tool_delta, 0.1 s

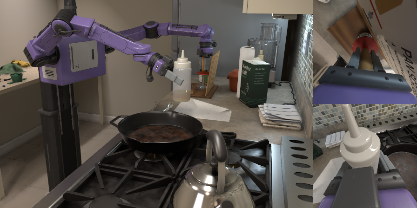R 110 294 1255, 82 46 -35, -39 -1 -92, 76. L 287 369 1873, 0 100 0, 50 0 -86, 30. Base. Camera 1428, 0 31 95, 100 0 0

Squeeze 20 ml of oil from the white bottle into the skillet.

R510579519485503507497 L501499504501500500471 B500500500
